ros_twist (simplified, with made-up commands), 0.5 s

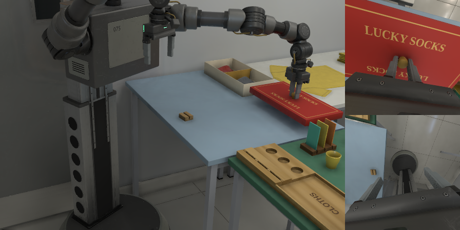R 315 -35 380, 0 0 -100, 0 -100 0, 110. L 554 636 98, 0 0 -100, 90 -43 0, 25. Base. Camera 1227 -1082 822, -57 70 -43, 77 64 3

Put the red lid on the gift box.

right_twist: {linear: {x: 0.000, y: 0.000, z: 0.000}, angular: {x: 0.00, y: 0.00, z: 0.00}}
right_gripper: {position: 0.110}
left_twist: {linear: {x: -0.207, y: 0.093, z: 0.070}, angular: {x: 0.00, y: 0.00, z: 0.02}}
left_gripper: {position: 0.000}
cmd_vel: {linear: {x: 0.000, y: 0.000}, angular: {z: 0.000}}
